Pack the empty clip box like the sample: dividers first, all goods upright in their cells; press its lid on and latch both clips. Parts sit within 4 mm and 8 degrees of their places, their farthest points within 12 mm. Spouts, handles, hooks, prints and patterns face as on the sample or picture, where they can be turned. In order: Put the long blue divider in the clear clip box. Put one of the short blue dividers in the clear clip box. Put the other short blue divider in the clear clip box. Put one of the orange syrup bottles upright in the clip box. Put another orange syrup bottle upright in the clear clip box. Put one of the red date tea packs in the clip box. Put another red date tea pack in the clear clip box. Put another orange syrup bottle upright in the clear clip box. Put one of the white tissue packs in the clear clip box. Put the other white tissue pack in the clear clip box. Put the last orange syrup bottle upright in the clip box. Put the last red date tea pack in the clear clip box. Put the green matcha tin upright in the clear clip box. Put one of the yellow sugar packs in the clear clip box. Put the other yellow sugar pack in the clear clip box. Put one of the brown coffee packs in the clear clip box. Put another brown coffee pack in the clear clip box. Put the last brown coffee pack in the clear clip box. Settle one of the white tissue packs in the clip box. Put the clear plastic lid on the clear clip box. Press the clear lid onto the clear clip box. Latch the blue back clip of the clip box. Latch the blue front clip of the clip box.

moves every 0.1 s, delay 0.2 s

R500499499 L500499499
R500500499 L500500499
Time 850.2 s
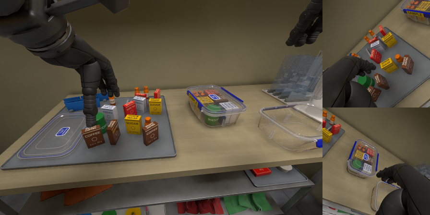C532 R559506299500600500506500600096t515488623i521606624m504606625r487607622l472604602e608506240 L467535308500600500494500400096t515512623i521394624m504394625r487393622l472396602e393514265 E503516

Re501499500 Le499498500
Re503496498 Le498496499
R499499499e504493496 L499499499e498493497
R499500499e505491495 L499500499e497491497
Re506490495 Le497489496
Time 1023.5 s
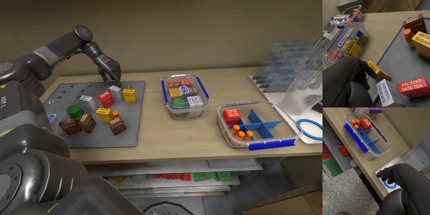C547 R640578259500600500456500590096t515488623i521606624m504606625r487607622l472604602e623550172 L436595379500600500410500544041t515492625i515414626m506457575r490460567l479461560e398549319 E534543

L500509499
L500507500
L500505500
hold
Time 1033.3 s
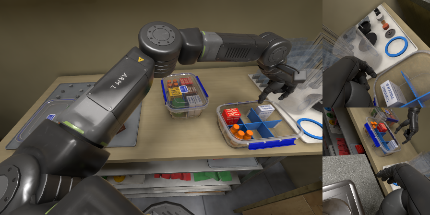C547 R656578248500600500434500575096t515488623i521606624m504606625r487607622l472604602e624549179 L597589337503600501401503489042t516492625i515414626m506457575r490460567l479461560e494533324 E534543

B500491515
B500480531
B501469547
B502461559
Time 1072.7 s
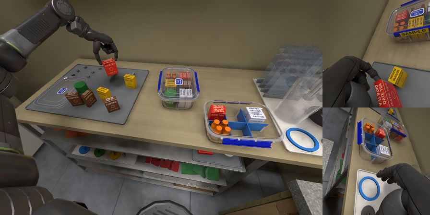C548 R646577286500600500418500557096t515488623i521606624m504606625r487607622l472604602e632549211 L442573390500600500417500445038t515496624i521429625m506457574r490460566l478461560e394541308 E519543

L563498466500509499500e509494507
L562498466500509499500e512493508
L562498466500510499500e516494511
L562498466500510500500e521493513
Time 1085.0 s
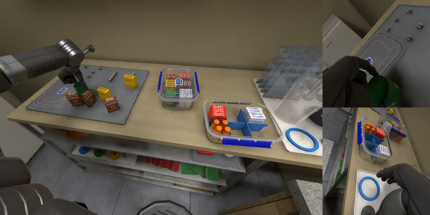C548 R646578286500600500418500557096t515488623i521606624m504606625r487607622l472604602e632549211 L391600383500600500588500453032t511485624i521418625m506457574r490460566l478461560e384542298 E519543

L500450499
L504449498500501500500e502486498
L520457492500506500500e501485497
L540468485500512500500
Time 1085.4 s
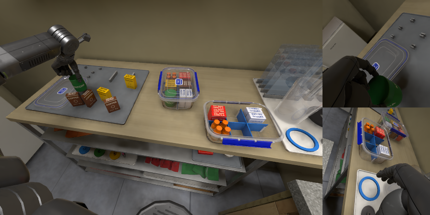C548 R646578286500600500418500557096t515488623i521606624m504606625r487607622l472604602e632549211 L391585383500600500588500453032t511485624i521418625m506457574r490460566l478461560e384538298 E519543

L558481479500517500500
L568490476500520500500
L572496474500522500500e503495502
L573498474500523500500e507490505
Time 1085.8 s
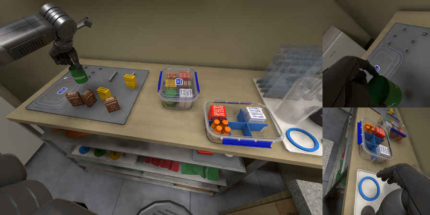C548 R646578286500600500418500557096t515488623i521606624m504606625r487607622l472604602e632549212 L407574378500600500580500440032t511485624i521418625m506457574r490460566l478461560e384535297 E519543

L573498474500523499500
L573499474499522499500
L574499473499522499500
L573498474499522500500e524485518
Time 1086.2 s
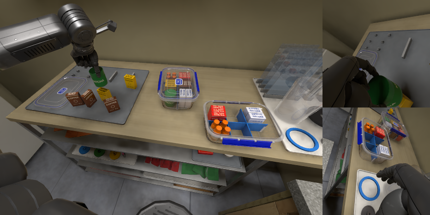C548 R646578286500600500418500557096t515488623i521606624m504606625r487607622l472604602e632549212 L434574368500600501559501419032t511485624i521418625m506457574r490460566l478461560e387532300 E519543

L574498474500523499500e529483519
L574498474500523499500e534482520
L572499473500522499500e536484520
L573499473500522499500e540484520
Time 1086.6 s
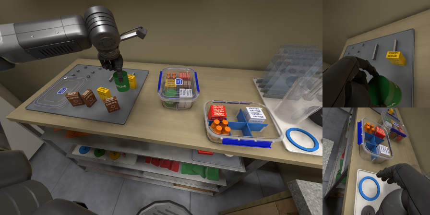C548 R646578286500600500418500557096t515488623i521606624m504606625r487607622l472604602e632549211 L462573358499600501533501406032t511485624i521418625m506457574r490460566l479461560e398526307 E519543

L572499474500522499500e544485519
L572498474500522499500
L572499474499523500500
L572499474500523500500e552493515
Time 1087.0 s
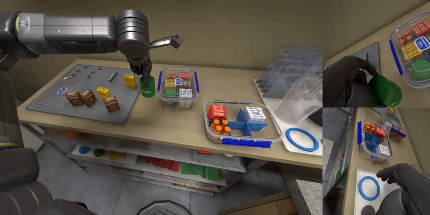C548 R646578286500600500418500557096t515488623i521606624m504606625r487607622l472604602e632549211 L490573348500600501505501400032t511485624i521418625m506457574r490460566l478461560e414520314 E519543

L571499474500522499500e553493511
L571499474500522499500e554494508
L571499474500522499500e556498506
L571500474500522499500e556502504
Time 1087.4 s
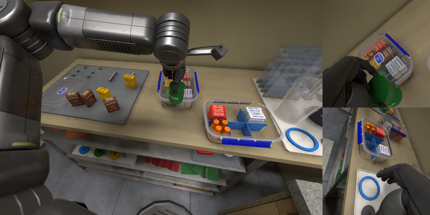C548 R646578286500600500418500557096t515488623i521606624m504606625r487607622l472604602e632549211 L517573339499600500476500403032t511485624i521418625m506457574r490460566l478461560e434517319 E519543

L572500474500522499500e558503500
L572500474500522499500
L572499475500523499500
L570500475500522499500
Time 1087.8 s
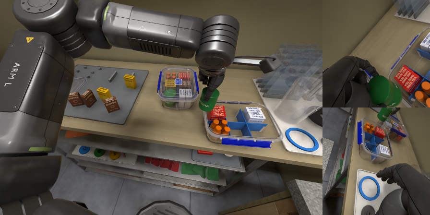C548 R646578286500600500418500557096t515488623i521606624m504606625r487607622l472604602e631549211 L545574329499600500449499414032t511485624i521418625m506457574r490460566l478461560e456518319 E519543

L569500476500522499500
L566501477501520499500e556524487
L555507481501517499500
L542514485501513499500
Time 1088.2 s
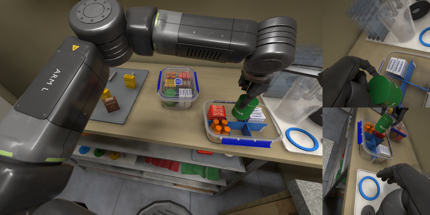C548 R646578286500600500418500557096t515488623i521606624m504606625r487607622l472604602e631549211 L571575319499600499426499432032t511485624i521418625m506457574r490460566l479461560e477525315 E519543

L522518492500507499500
L508516498500503499500
L499510501
L498504501
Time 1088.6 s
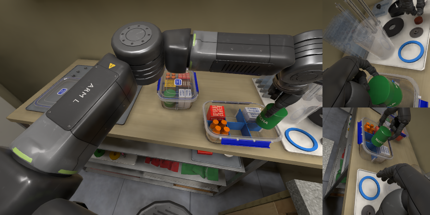C548 R646578286500600500418500557096t515488623i521606624m504606625r487607622l472604602e631549212 L586581314499600500417499444032t511485624i521418625m506457574r490460566l479461560e486532313 E519543

hold
hold
hold
hold
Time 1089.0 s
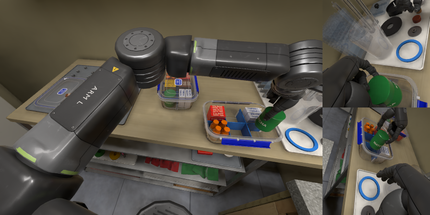C548 R646578286500600500418500557096t515488623i521606624m504606625r487607622l472604602e631549211 L586583314500600500417500445032t511485624i521418625m506457574r490460566l479461560e486533313 E519543

hold
L497498499
L497498499
hold
hold
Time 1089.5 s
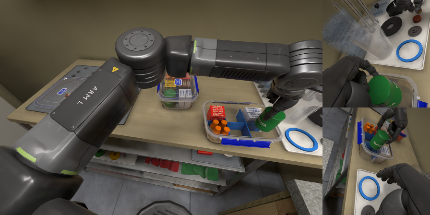C548 R646578286500600500418500557096t515488623i521606624m504606625r487607622l472604602e631549211 L586583314500600500417500444032t511485624i521418625m506457574r490460566l478461560e486533313 E519543

L498500499500501500500
L497501498499502500500
L497503497498502500500
L497503497498502500500
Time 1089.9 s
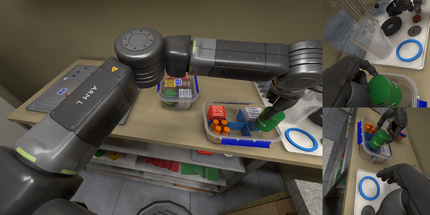C548 R646578286500600500418500557096t515488623i521606624m504606625r487607622l472604602e631549212 L586583314500600500416499445032t511485624i521418625m506457574r490460566l479461560e486534314 E519543

L498508498
L498513499
L499522499e503522503
L499527499
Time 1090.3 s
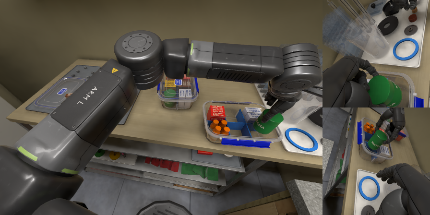C548 R646578286500600500418500557096t515488623i521606624m504606625r487607622l472604602e631549212 L585586313499600498415498447032t511485624i521418625m506457574r490460566l478461560e485536314 E519543

L499531500
L499529500e502523501
L498525499e502524501
L498517498e502521500
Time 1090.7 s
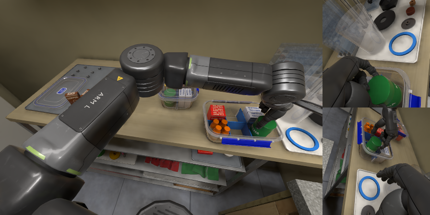C548 R646578286500600500418500557096t515488623i521606624m504606625r487607622l472604602e631549211 L585597313499600498415498447032t511485624i521418625m506457574r490460566l479461560e486544315 E519543

L498508499
hold
hold
hold
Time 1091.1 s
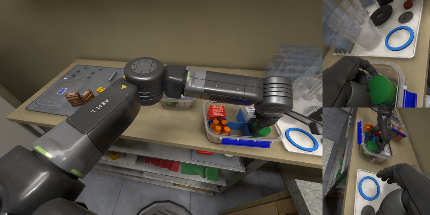C548 R646578286500600500418500557096t515488623i521606624m504606625r487607622l472604602e631549211 L585602313499600498415498447032t511485624i521418625m506457574r490460566l478461560e486550316 E519543

L499500500t501500500i500503500
Lt501500500i500501500
Lt499500500i500499500
Lt499500500
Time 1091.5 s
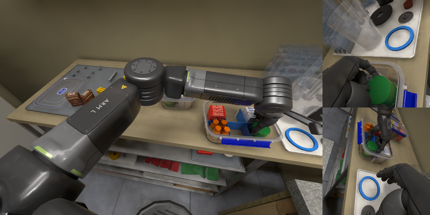C548 R646578286500600500418500557096t515488623i521606624m504606625r487607622l472604602e631549211 L585602314499600498415498447034t511486624i521418625m506457574r490460566l479461560e486550316 E519543

Lt499501500i500498500
L499497499t500501500
L499491499
L498483499t502502500i499500500
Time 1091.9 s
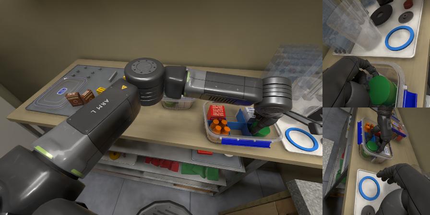C548 R646578286500600500418500557096t515488623i521606624m504606625r487607622l472604602e631549211 L585602314499600498415498447036t510487624i521416625m506457574r490460566l479461560e486550316 E519543

L496470500t503502500i497501500
L491462504500497500500i497501500
L474466515499488499500t502501500i497501500
L455479527499479498500i498500500e464486516
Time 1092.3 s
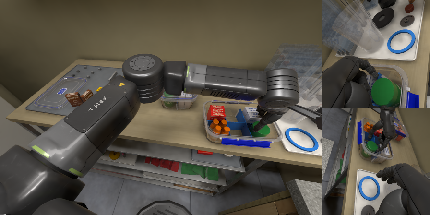C548 R646578286500600500418500557096t515488623i521606624m504606625r487607622l472604602e631549211 L584593314500600498416499446037t513489624i518417625m506457574r490460566l479461560e485546316 E519543

L440491536499472497500t502500500i498500500e453489519
L436495538499470497500t501500500e450492517
L437496538499470497500e453495513
L437498538499470497500e455497510
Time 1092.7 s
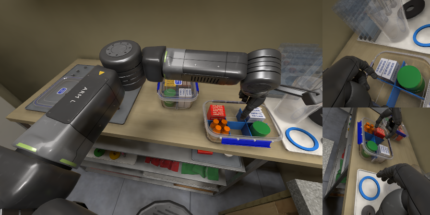C548 R646578286500600500418500557096t515488623i521606624m504606625r487607622l472604602e631549211 L566588325504600497437500423037t515489624i516417625m506457574r490460566l479461560e469541323 E519543

L437498538499470497500e453499508
L436499538500470497500e456499505
L436499538500470497500e457501503
L436498537500470497500e460499500
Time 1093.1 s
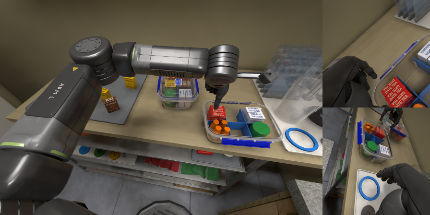C548 R646578286499600500418500557096t515488623i521606624m504606625r487607622l472604602e631549211 L543587340510600499471501404037t515489624i516417625m506457574r490460566l479461560e451540326 E519543

L436499537500470497500
L436499537500469497500
L437500537500470497500
L437499537501470497500e469501495
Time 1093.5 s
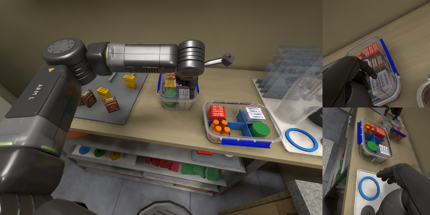C548 R646578286500600500418500557096t515488623i521606624m504606625r487607622l472604602e632549211 L520587355514599503510502401037t515489624i516417625m506457574r490460566l479461560e435542326 E519543

L438499537501470497500
L437500537501469497500
L437500537501470497500
L437501537501470498500e480503494
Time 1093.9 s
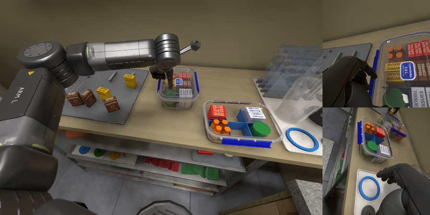C548 R646578286500600500418500557096t515488623i521606624m504606625r487607622l472604602e632549211 L497587369516598510548501412037t515489624i516417625m506457574r490460566l479461560e423542324 E519543

L437501537502470498500e485500495
L438501537502470498500
L439501536502471497500
L442502534502472497500
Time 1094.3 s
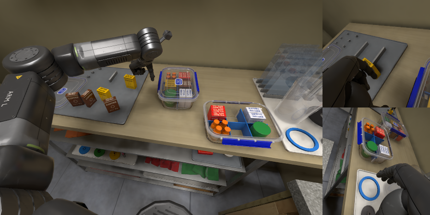C548 R646578286500600500418500557096t515488623i521606624m504606625r487607622l472604602e632549211 L473588384514597518578500437037t515489624i516417625m506457574r490460566l479461560e417544322 E519543

L450507529502476498500
L461513523502481499500
L476517513501489500500
L489517506501495500500e503505502
